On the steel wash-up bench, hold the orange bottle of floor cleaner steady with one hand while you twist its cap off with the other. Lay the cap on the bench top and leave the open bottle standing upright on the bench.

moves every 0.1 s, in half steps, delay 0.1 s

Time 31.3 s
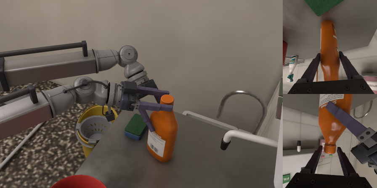C541 R529637397598519510490500600046e448625376 L526666398549565442576500564060e472625426

R498496498500500500460
hold
R498496498500492500500
R498498500500478500500
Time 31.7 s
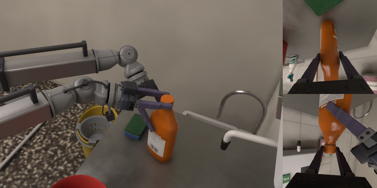C541 R529637397598519510490500599038e448625376 L526666398549565442576500564060e472625426

R498498500500466500500
R498498502500462500500
R498498502500466500500
R498498500500474500500
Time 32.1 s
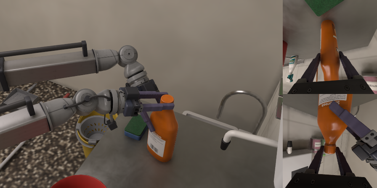C541 R529637398593519532467500594038e450625365 L526666398549566442576500565060e472625426

R498498500500480500500
R498498500500482500500
R498498500500482500500
R498498500500482500500
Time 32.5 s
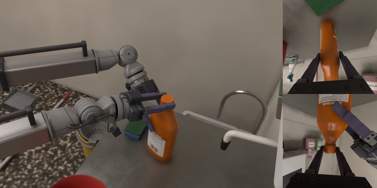C541 R529637398587519545455500589038e453625358 L526666398549566442576500565060e472625426

R498498500500482500500
R498498500500482500500
R498498500500482500500
R498498500500478500500
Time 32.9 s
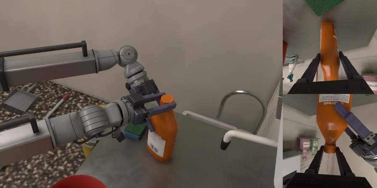C541 R529637398580519557442500582038e456625352 L526666398549566442576500565060e472625426

R498498500500468500500
R496498501500462500500
R496498501500460500500
R496496501500462500500
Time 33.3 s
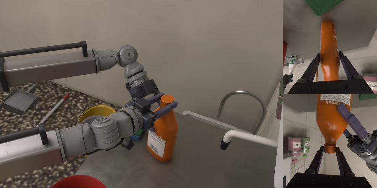C541 R529637399565519573425500566038e463625344 L526666398549566442576500565060e472625426

R496496501500462500500
R496496501500460500500
R494498501500460500500
R494498501500460500500
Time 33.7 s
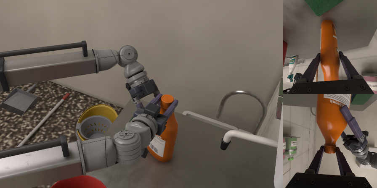C541 R528637399542519589410500543038e476625336 L526666398549566442576500565060e472625426

R494498501500462500500
R496498501500462500500
R494498501500460500500
R494498499500460500500
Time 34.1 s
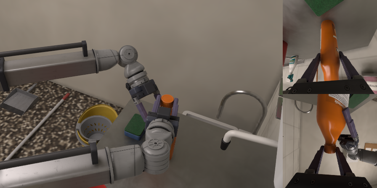C541 R527637399516519597401500516038e491625332 L526666398548566442576500564060e472625426

R496498499500462500500
R496498499500460500500
R496496499500460500500
R496492499502468500500
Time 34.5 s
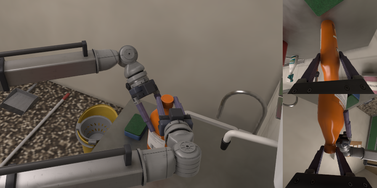C541 R527637399488519597401500488038e507625332 L526666398548566442577500564060e472625426

R496484501506484501500
R496484501
R498490498
hold
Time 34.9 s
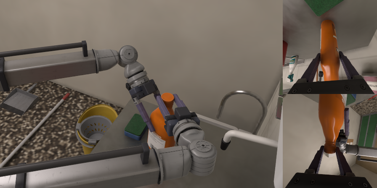C541 R526635399478516596403500477038e516625333 L526666398549565442577500564060e472625426

hold
R498494500500500500500
R498494500502500500500
R498486500504500501500
R498476498509500502500
R498470498513500504500
